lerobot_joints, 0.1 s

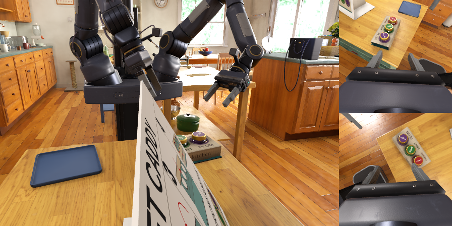R joints -36 40 -28 99 33 37 104, 511 -12 974, 19 41 -89, 90 -43 0, 90. L joints 20 39 -4 98 49 51 49, 512 202 926, 26 -75 -61, -94 -34 1, 73. Torso joints 537. Camera 1178 -190 1131, -90 30 -32, 32 95 1
{"right_j1.pos": -36.2, "right_j2.pos": 40.1, "right_j3.pos": -27.6, "right_j4.pos": 98.5, "right_j5.pos": 33.0, "right_j6.pos": 36.5, "right_j7.pos": 104.1, "right_grip.pos": 82, "left_j1.pos": 19.6, "left_j2.pos": 38.9, "left_j3.pos": -4.3, "left_j4.pos": 98.4, "left_j5.pos": 49.4, "left_j6.pos": 51.3, "left_j7.pos": 48.9, "left_grip.pos": 66, "t1.pos": 536.9}

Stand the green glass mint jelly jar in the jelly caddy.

{"right_j1.pos": -36.1, "right_j2.pos": 40.1, "right_j3.pos": -27.6, "right_j4.pos": 98.5, "right_j5.pos": 33.0, "right_j6.pos": 36.5, "right_j7.pos": 104.1, "right_grip.pos": 82, "left_j1.pos": 20.1, "left_j2.pos": 35.9, "left_j3.pos": -4.3, "left_j4.pos": 102.3, "left_j5.pos": 49.4, "left_j6.pos": 51.0, "left_j7.pos": 47.8, "left_grip.pos": 82, "t1.pos": 536.8}
